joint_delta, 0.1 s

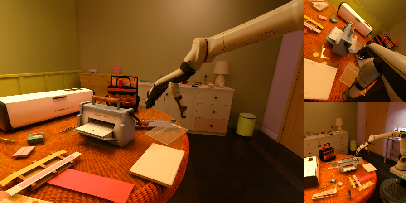R joints 46 4 101 4 46 -41, 516 -391 166, 0 -5 -100, 90 -44 2, 136, tips 21 -25 170, 30 158 172, 6 158 173, -18 159 167, -40 155 140. Torso joints 302. Base. Camera 461 266 363, 16 -96 -24, -98 -18 5

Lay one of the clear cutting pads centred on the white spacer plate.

R499497491492512502500t500500500i500500500m500500500r500501499l500500500 T482 B500500500
